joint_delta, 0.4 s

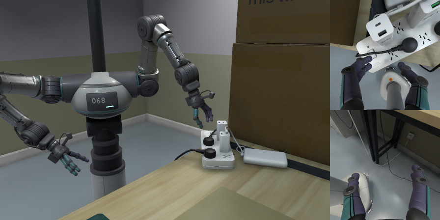R joints 121 47 24 131 -66 10 49, 288 -82 760, 28 75 -60, 96 -26 13, 83, tips 0 -50 96, 8 49 97, -8 49 97. L joints 161 -1 -24 123 -13 -22 116, 297 329 866, 21 32 -92, 60 -79 -14, 43, tips 0 27 96, 8 -26 96, -8 -27 97. Torso joints 174. Camera 1069 -5 1152, -93 23 -28, 25 97 -1

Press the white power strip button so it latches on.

R499500500499500500500500 L499536409529427555467501t500501500i500500500m500500500
